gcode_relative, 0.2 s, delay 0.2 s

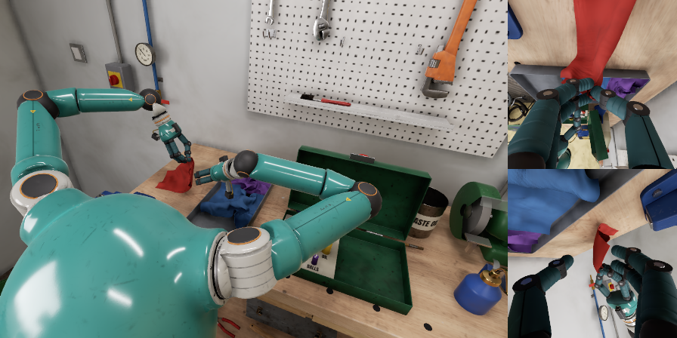R 425 11 140, 39 67 -63, -76 62 18, 52, tips 0 -35 146, 12 34 147, -12 34 147. L 494 133 149, 1 -50 -87, 100 -4 4, 0, tips 0 6 143, 12 -6 145, -12 -7 144. Base. Camera -239 -321 665, 81 22 -55, 29 -95 5

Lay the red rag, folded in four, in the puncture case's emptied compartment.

T1 G91 G1 X-8.0 Y9.5 Z3.4 A2.5 B2.1 C-5.8 S53.9
